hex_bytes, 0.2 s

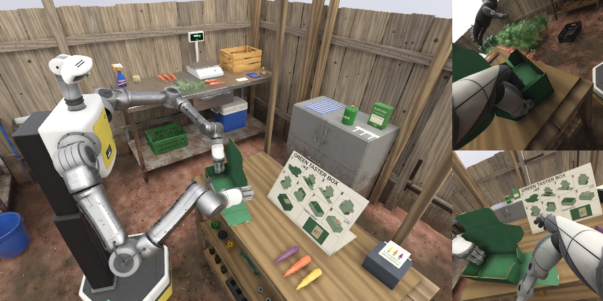R 16 780 808, -17 61 77, 98 2 20, 104, tips 6 -39 115, 25 143 112, 7 142 112, -11 143 108. L -53 907 1114, 0 100 -2, -19 2 98, 3, tips 18 -44 132, 19 -63 135, 6 -62 134, -11 -61 130. Base. Camera 1822, 0 57 82, 100 0 0

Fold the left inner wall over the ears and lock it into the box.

70C8099BD7D59597F60008008008008008008008008008008008008008017FC7FF800800800FE88007FE80C800800800800800800800800800800800800
